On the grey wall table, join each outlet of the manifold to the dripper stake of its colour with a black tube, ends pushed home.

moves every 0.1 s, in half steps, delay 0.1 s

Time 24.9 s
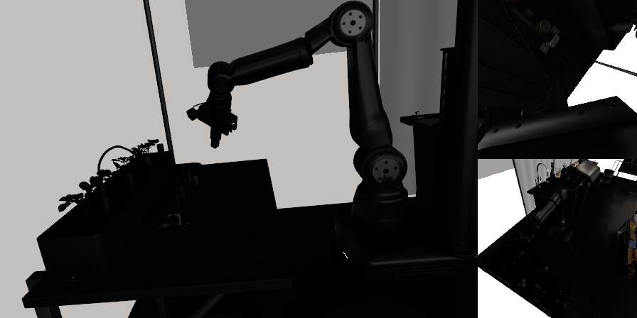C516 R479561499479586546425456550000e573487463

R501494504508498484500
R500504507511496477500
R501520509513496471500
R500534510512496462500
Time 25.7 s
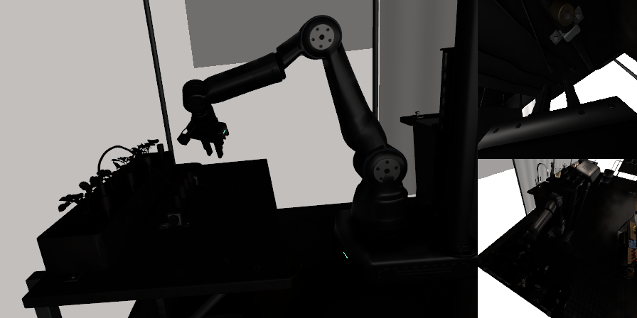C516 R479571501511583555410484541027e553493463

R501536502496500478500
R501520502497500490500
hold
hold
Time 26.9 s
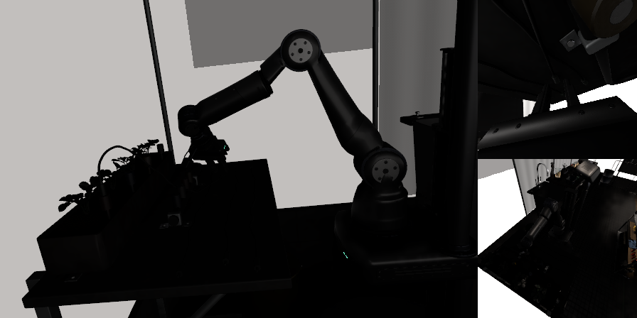C516 R482585508524581553408500540027e543499466

R502524506
R502516503500502500500
R501508502
hold
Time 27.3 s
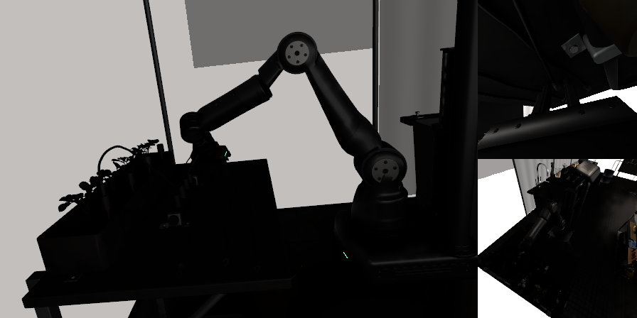C516 R482590509524581553409500541027e541500467

hold
R503504500500500500473
hold
R501504502
hold
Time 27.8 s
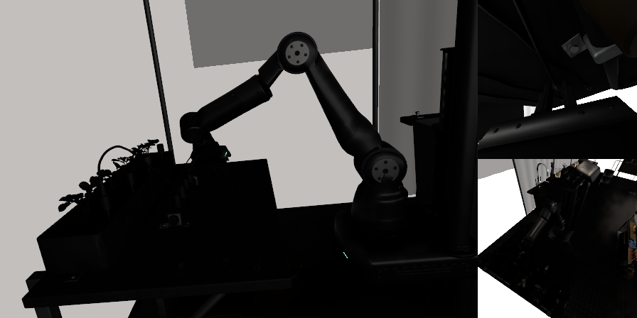C516 R482590508524581554409500541015e541500467

hold
hold
R501492502
R503470500
R503444498499500508500
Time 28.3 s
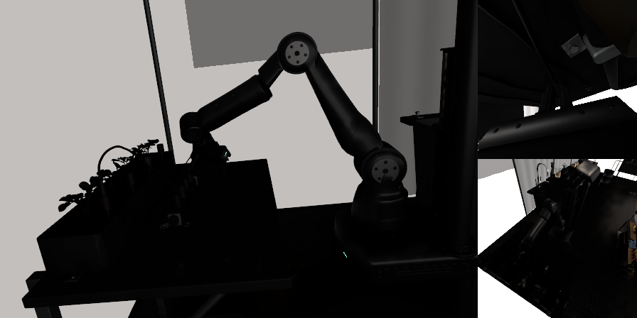C516 R482589509524581554409500541010e541500467

R502426493501502522500
R502416486499504536500
R501418477497506547500
R499430471493508552500
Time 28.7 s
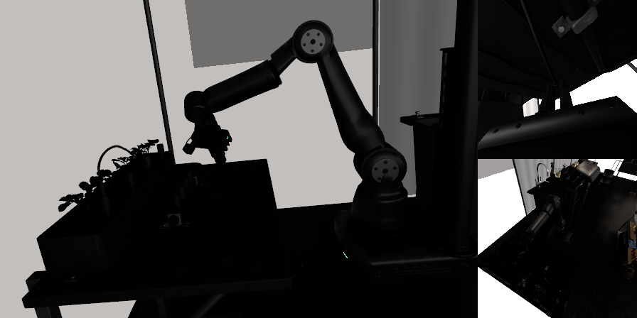C516 R482574507512584553410486542010e553493465

R495444466489510553500
R490458463485512551500
R486470461481512549500
R482478459477510549500
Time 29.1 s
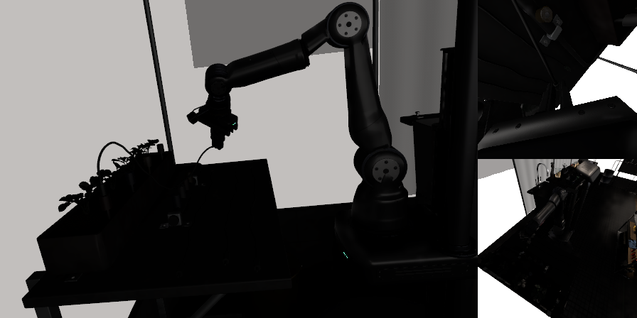C516 R481562500482587547425457551010e572487463

R478486459473508547500
R474492457469508545500
R472498458466506542500
R469502458461502538500
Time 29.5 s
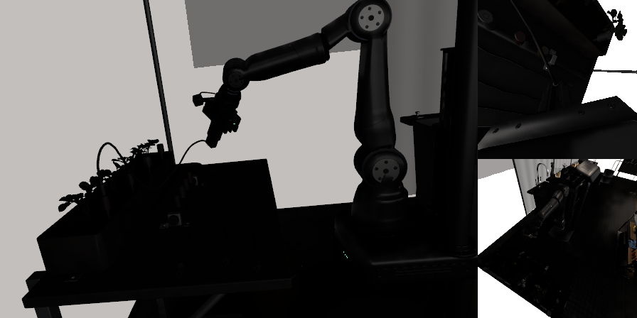C516 R476558490454583532448446566010e583485461

R469504458459500535500
R468506459456500532500
R467506462453498527500
R470508465452496523500
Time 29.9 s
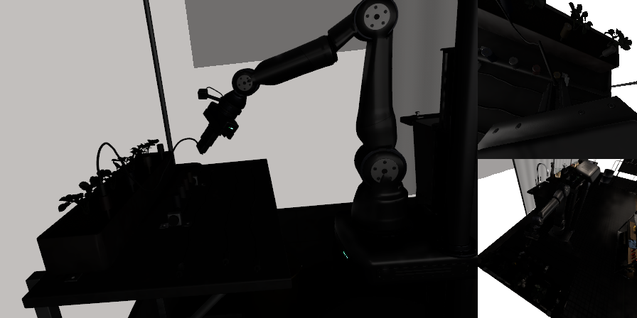C516 R469559481433574509462457582010e586485461

R470512465451494518500
R471512467453492514500
R473510473457492512500
R477508479464494509500
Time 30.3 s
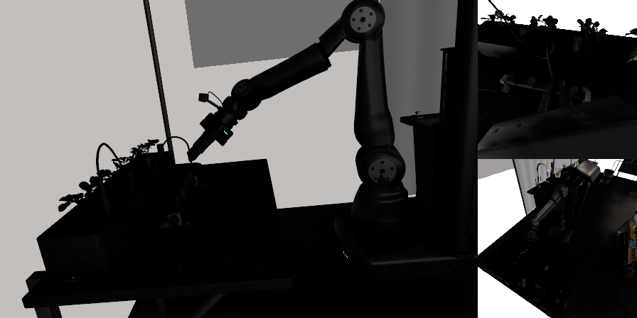C516 R462562474424563482464483592010e579486464

R481510484475496506500
R485510489485496503500
R492506493
hold
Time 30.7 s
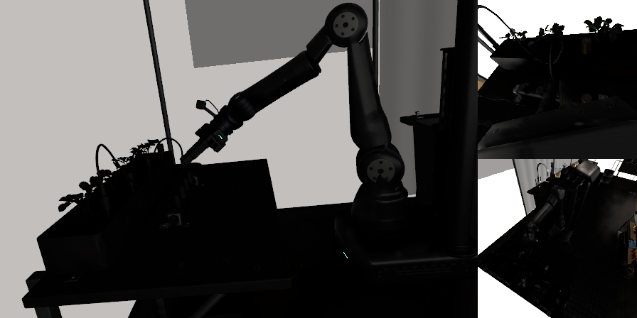C516 R458565470422554468461499592010e572487467

R502500499
hold
hold
R500512500
R500526500
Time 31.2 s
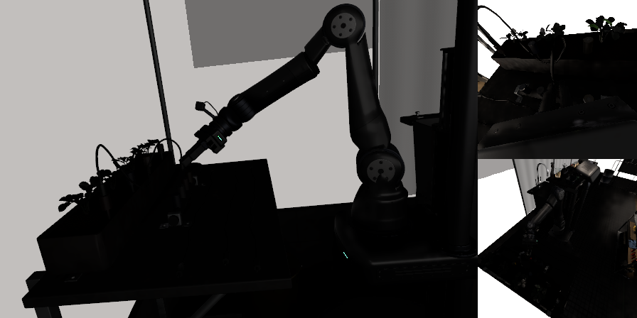C516 R458565470423554467461500592010e571487467

R500526500
R501520502
R501520502500500497500
R500524500
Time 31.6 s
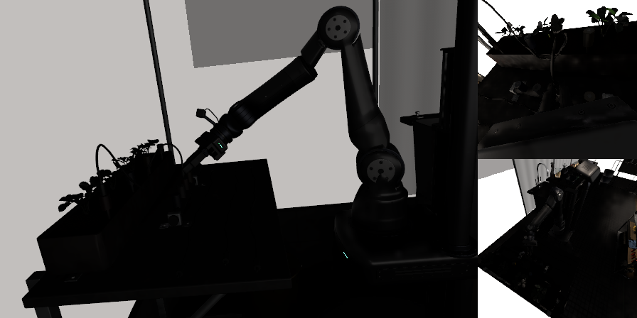C516 R458570470422554467460500592010e568488468

R500526500501500494500
hold
hold
R500508500501500494500
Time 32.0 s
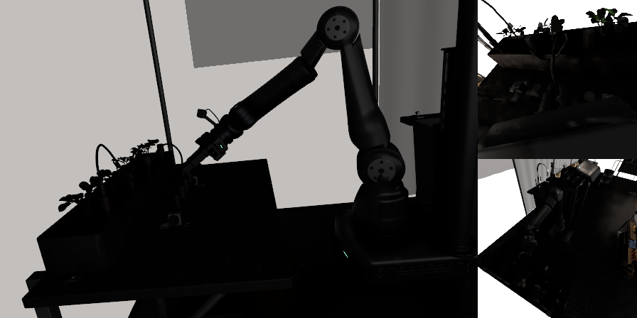C516 R458570470422553466460500592010e567488468

R502492499
R503486500500500497500
R506486501
R504496502
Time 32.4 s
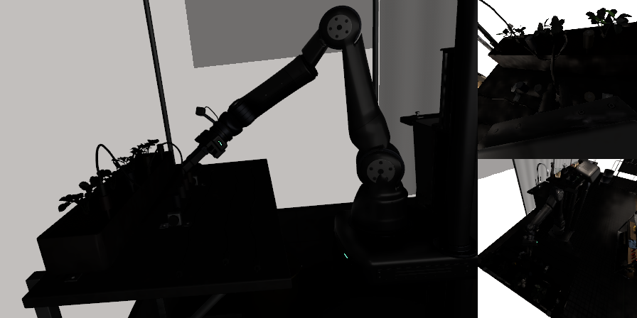C516 R458568470423554467461500592010e569488468

R503504500
R500510500
R500514500
R500520500502500499500
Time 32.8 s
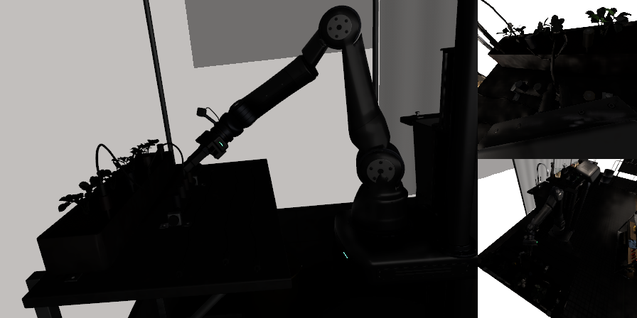C516 R458570470423554467460500592010e569488468

R500522500502500496500
R500520500
R500518500
hold
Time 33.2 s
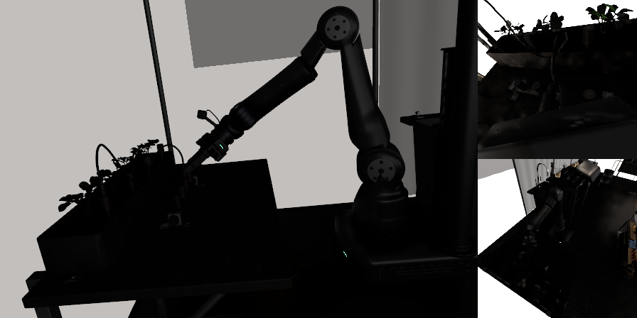C516 R458571470423554467461500592010e568488468

hold
R499530498502500493500
R497540500504500492500
R497548500505500489500
R499548498
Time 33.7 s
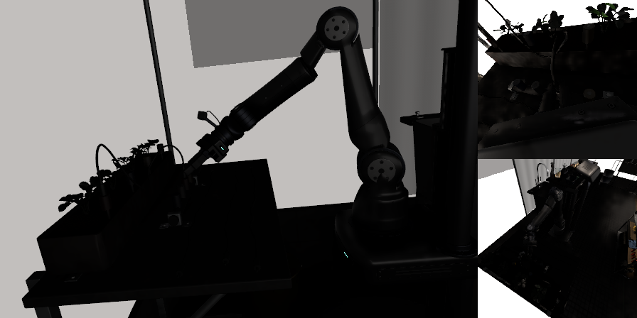C516 R458573470423554467460500592011e567489469

R500546500
R500542500
hold
R500540500
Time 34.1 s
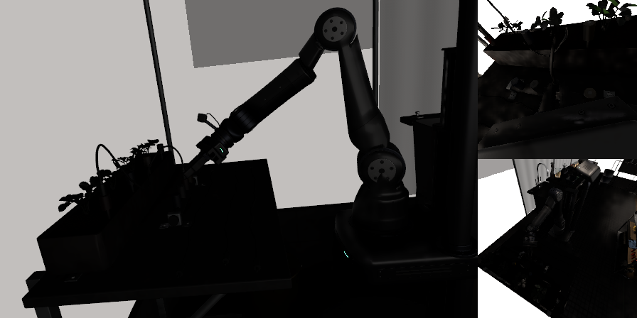C516 R458573470423554467460500592011e566489469

R500526500503500490500
R500510500502500493500
R500498500500500497500
R500488500498500501500
R500486500
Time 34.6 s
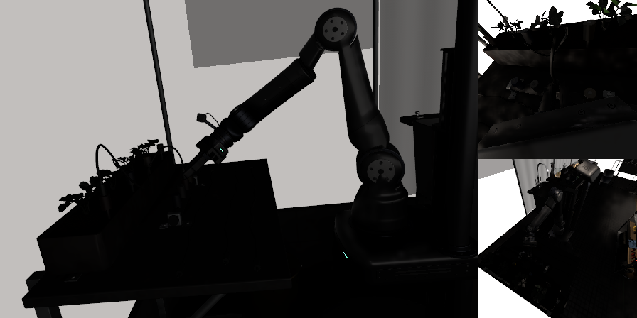C516 R458573470423555467460500592010e567489468

hold
hold
R501486502498500504516
hold
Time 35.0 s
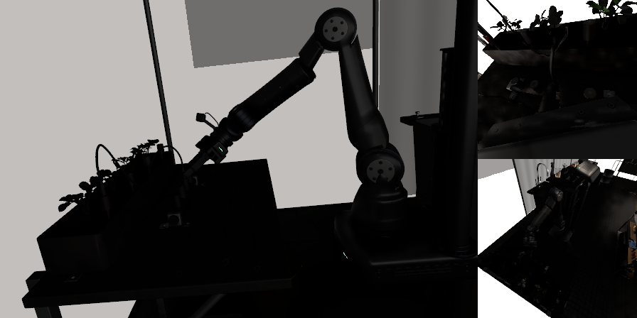C516 R458573470424556467461500592010e567489468

hold
hold
R512498503
R531488512
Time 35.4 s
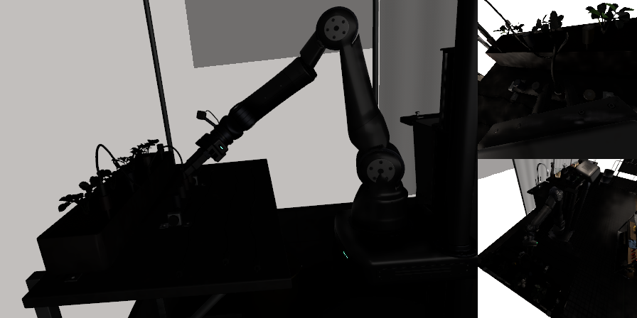C516 R458572470423554467461500592026e567488468

R545480521507502502500
R556478529518504507500
R554478530530504510500
R548480532543506511500
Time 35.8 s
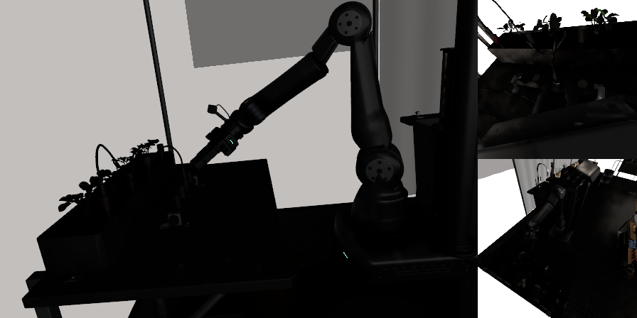C516 R467568474421554471462494592026e577486466

R542482531550506508500
R540484531552506504500
R533486528548506502500
R525490524540506498500
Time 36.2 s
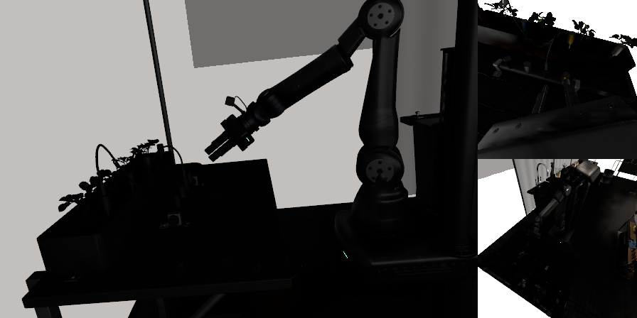C516 R477564481417555494467459585026e592485460

R520492520534506495500
R519492519529504496500
R516492518526504496500
R513496518524504495500
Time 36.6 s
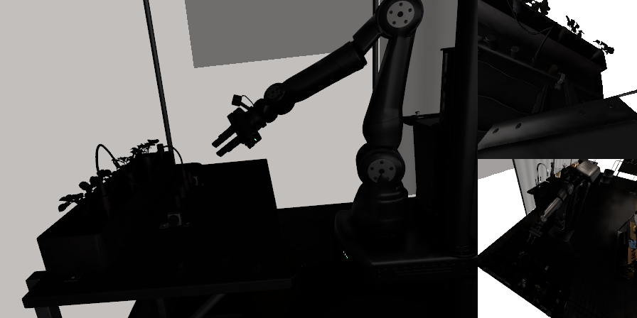C516 R481561486418556512469438572026e600486458

R512496516522504493500
R512494516520502493500
R513492518522504493500
R517492523529504489500
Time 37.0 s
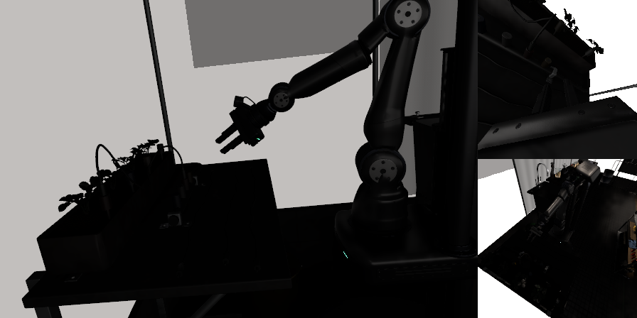C516 R484560488420556523467428562026e603486458

R520488530537506483500
R520484537542506479500
R518484541546506474500
R516490545545506467500
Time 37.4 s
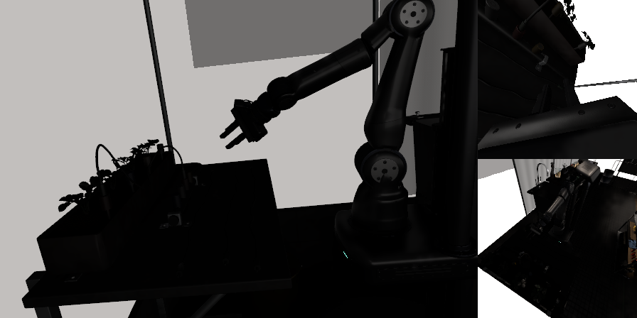C516 R488557494428557540460419543026e605486458

R513494545541506465500
R510498545539506462500
R506506545535506457500
R503514542531506455500
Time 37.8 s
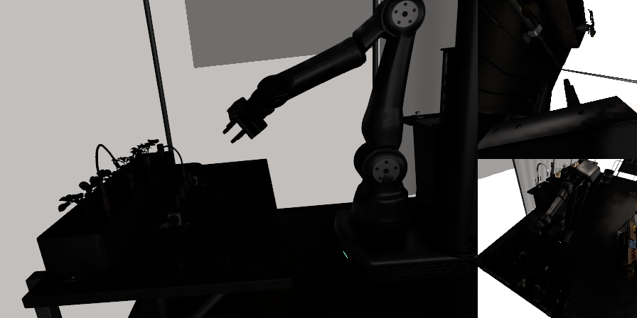C516 R491556504445557561440422519026e599485460

R502518540527506453500
R503522538523506451500
R502528536519506449500
R502534536514506448500
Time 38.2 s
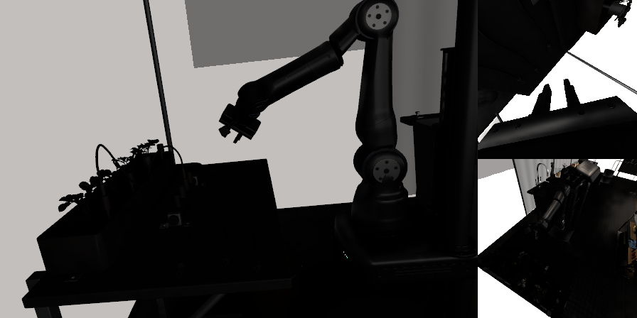C516 R491560513469558575416446507026e584485461

R502538533508506447500
R502542530505504446500
R503542528502504452500
R504544526500504466500
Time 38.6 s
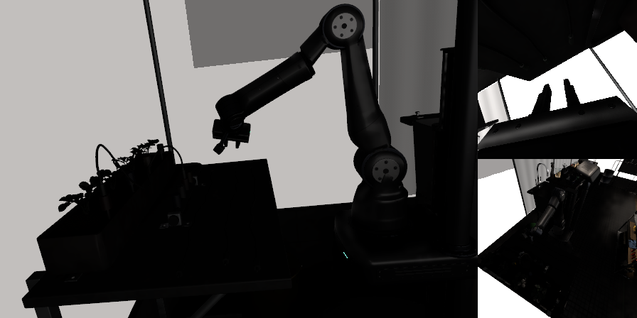C516 R491568520496559581402483508026e566489464

R502546523500502483500
R502534516500500493500
R501516509
hold
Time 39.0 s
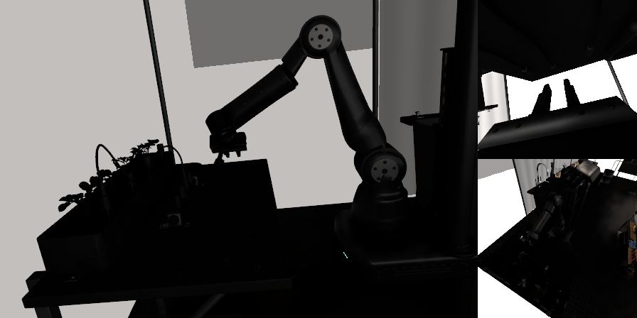C516 R492577525508559580400500509026e555492466

hold
hold
R502510513500498500500
R503522528500494500500
R504530532500492500500
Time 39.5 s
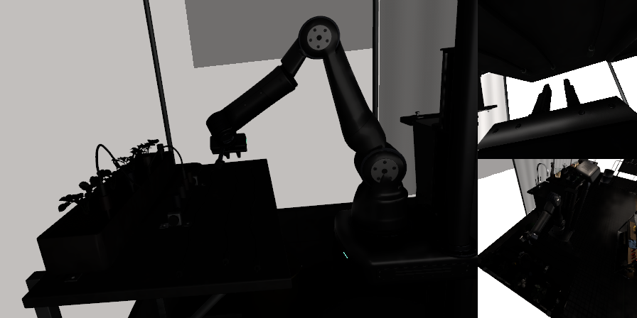C516 R492579526507559580400501509026e555493467

R503532528501494502500
R503532520501496502500
R502530513
R502522506498498501500
